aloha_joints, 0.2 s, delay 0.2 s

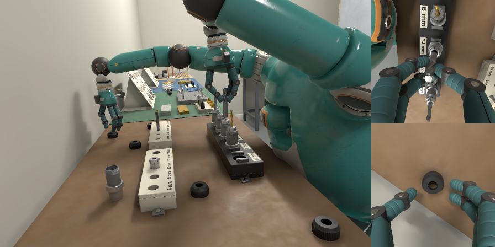R joints 122 51 -110 35 -59 84 52, 684 -335 907, 1 -1 -100, -70 71 -1, 50, tips 0 -34 145, 12 34 147, -12 33 147. L joints 144 30 -74 106 -55 87 108, 278 -87 1032, -7 4 -100, 100 2 -7, 0, tips 0 9 145, 12 -13 147, -12 0 143. Torso joints 393. Base. Camera 445 675 1175, -6 -96 -27, -99 8 -7
[2.518, 0.527, -1.298, 1.846, -0.966, 1.525, 1.887, 0.00, 0.000, 0.009, 0.145, 0.012, -0.013, 0.147, -0.012, 0.000, 0.143, 2.126, 0.884, -1.921, 0.620, -1.022, 1.463, 0.906, 0.40, 0.000, -0.034, 0.145, 0.012, 0.034, 0.147, -0.012, 0.033, 0.147, 0.393, 0.000, 0.000, 0.000]

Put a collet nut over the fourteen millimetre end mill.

[2.513, 0.530, -1.301, 1.854, -0.971, 1.520, 1.888, 0.00, 0.000, -0.003, 0.140, 0.012, 0.004, 0.140, -0.012, 0.002, 0.142, 2.113, 0.896, -1.920, 0.643, -1.026, 1.441, 0.911, 0.36, 0.000, -0.031, 0.145, 0.012, 0.030, 0.146, -0.012, 0.030, 0.146, 0.393, 0.000, 0.000, 0.000]
